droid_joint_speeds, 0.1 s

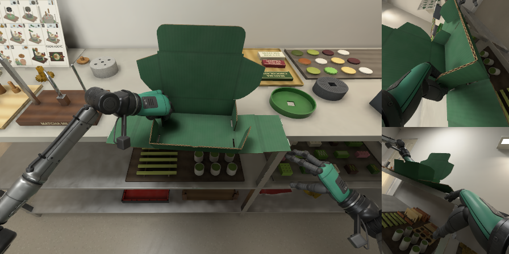R joints -11 17 27 85 122 -69 -95, 412 -318 786, 58 62 -54, 50 25 83, 95, tips 15 -8 124, 24 102 126, 6 102 126, -10 40 66, -22 39 60. L joints 33 32 -30 104 54 -58 -51, 556 89 880, 50 -1 -87, -23 96 -15, 0, tips 8 -40 122, 20 -49 125, 6 -52 125, -10 -43 56, -22 -41 51. Torso joints 252. Base. Head 0 41. Camera 130 -1 1303, 67 0 -74, 0 -100 0

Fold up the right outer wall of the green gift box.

[-0.06, -0.13, -0.13, 0.22, -0.09, 0.23, -0.01, 0.01, 0.000, 0.000, 0.000, 0.000, 0.000, 0.000, 0.000, 0.000, 0.000, 0.000, 0.000, 0.000, 0.000, 0.000, 0.000, -0.01, 0.00, 0.00, -0.02, 0.00, 0.01, -0.01, 1.00, 0.000, 0.000, 0.000, 0.000, 0.000, 0.000, 0.000, 0.000, 0.000, 0.000, 0.000, 0.000, 0.000, 0.000, 0.000, 0.006, 0.000, 0.000, 0.00, 0.00, 0.00]
